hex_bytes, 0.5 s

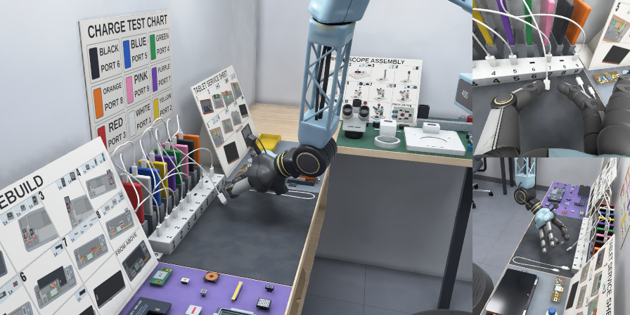R -2 505 1109, -66 53 54, 55 -15 82, 23, tips 0 -24 176, 30 122 159, 0 22 178, -30 122 159. Base. Camera 574, 0 36 93, 100 -1 0

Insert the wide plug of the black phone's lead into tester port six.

80077E87155B62587AD9A800800800800800800800800800800800800800800800
